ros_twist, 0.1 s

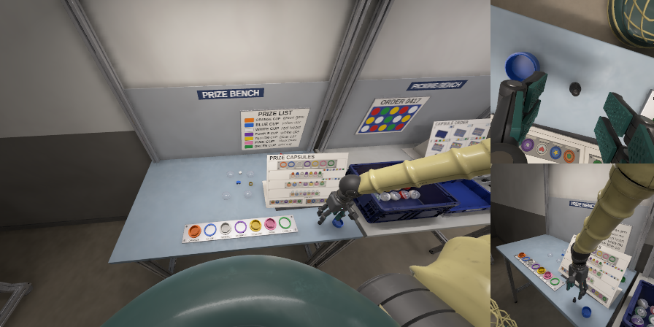R 426 -467 98, 0 2 -100, 7 100 2, 66. Base. Camera 130 -15 826, 69 -12 -72, -17 -99 0

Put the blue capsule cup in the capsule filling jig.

twist: {linear: {x: -0.027, y: -0.220, z: -0.020}, angular: {x: 0.00, y: 0.00, z: 0.00}}
gripper: {position: 0.066}
cmd_vel: {linear: {x: 0.000, y: 0.000}, angular: {z: 0.00}}
